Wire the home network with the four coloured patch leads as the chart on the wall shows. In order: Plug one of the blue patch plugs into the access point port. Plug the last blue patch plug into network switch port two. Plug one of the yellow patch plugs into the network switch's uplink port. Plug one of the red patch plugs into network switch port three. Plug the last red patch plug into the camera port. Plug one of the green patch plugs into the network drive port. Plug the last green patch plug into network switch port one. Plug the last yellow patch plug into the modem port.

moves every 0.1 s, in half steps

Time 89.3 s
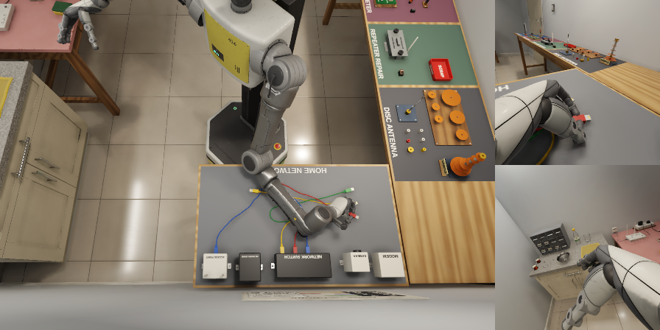C570 R364710437483563424404508528104t509490633i525612635m507613635r489613631e389675553 L618817309561574472457500410000t518461622i519437623m507453573r489456565e518791362

Lt501488496m500500497r500499497
Lt501488495m500500497r500499497
Lt501488495m500500497
Lt501488495m500499498r500499498
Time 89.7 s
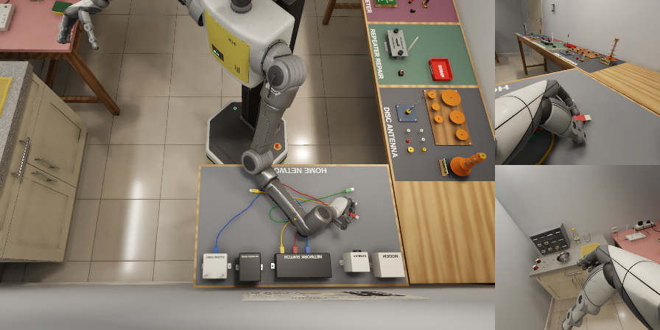C570 R364710437483563424404508528104t509490633i525612635m507613635r489613631e389675553 L618817309561574472457500410000t518461622i519436623m507453569r489455562e518791362

L502498500t501488496m500499498r500499498
L501492496500504500500t501488496
L497482491500510500500t501488496
L494474489500520500500t501488495
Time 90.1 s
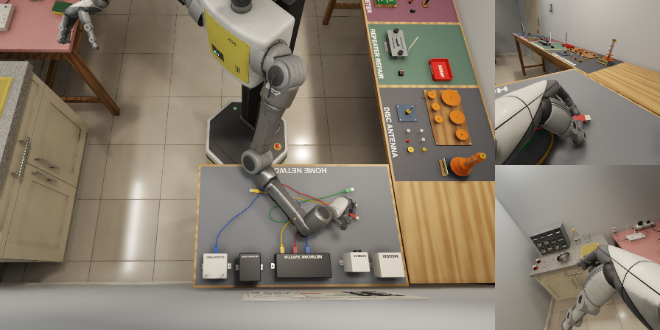C570 R364710437483563424404508528104t509490633i525612635m507613635r489613631e389675553 L617815308560574470455500411001t518461622i519436624m507452568r489454560e517791363

L494468485500530502500t501488495
L494462483500540502500t501488495
L493458479498550500500t501488496
L492462474498554500500t501488496
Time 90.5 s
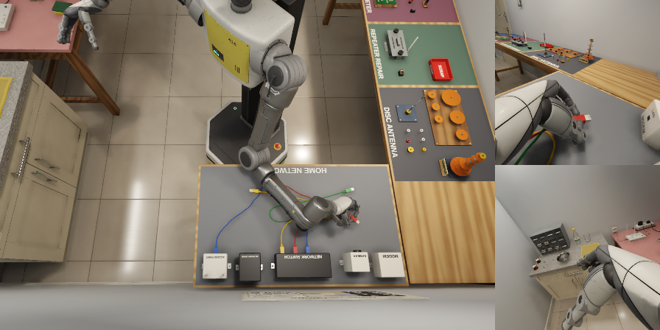C570 R364710437483563424404508528104t509490633i525612635m507613635r489613631e389675553 L615808303548575454431500427001t518461622i519436624m507452567r489454560e515793368

L492468473500554500500t501488496
L493482467500554502500t501488495
L493498463500554502500t501488495
L498510459498554502500t501488495
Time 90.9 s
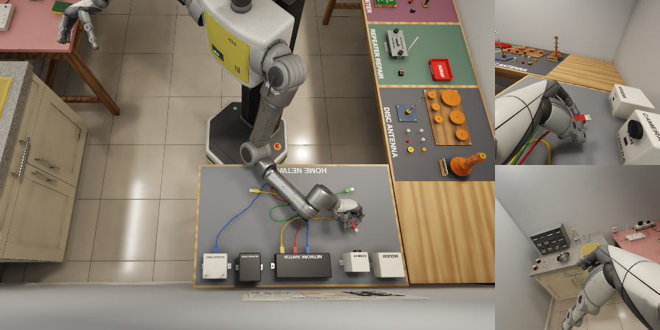C570 R364710437483563424404508528104t509490633i525612635m507613635r489613631e389675553 L612804296526575439409499460001t518461622i519436623m507452567r489454560e517796373

L502518458498552502500t501488496
L504520460500546502500t501488496
L503520464500538502500t501488496
L504518472500524502500t501488495
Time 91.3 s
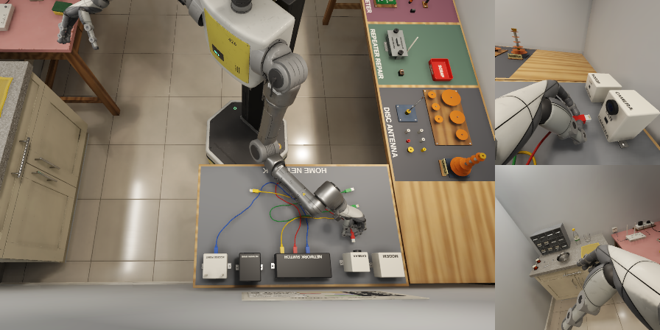C570 R364710437483563424404508528104t509490633i525612635m507613635r489613631e389675553 L611808287504575434400498492001t518461622i519436624m507452567r489454560e527799378

L503514482500512500500t501488495
L503508490t501488495
L503502494t501488496
L502500498500500502500t501488496
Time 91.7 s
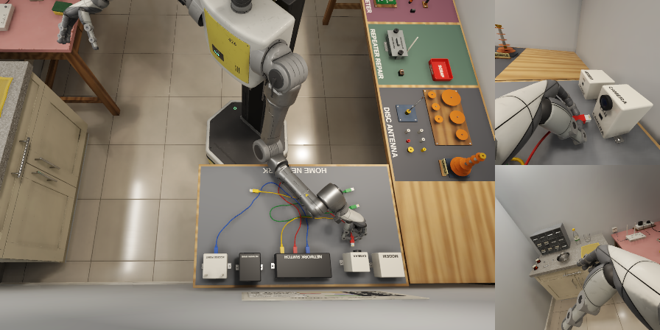C570 R364710437483563424404508528104t509490633i525612635m507613635r489613631e389674553 L611810284501575434400498497001t518461622i519436624m507452567r489454560e530800378

Lt501488496
Lt501488495
Lt501488495
Lt501488495
Lt501488496
Lt501488496
Lt501488496
L502500498t501488495
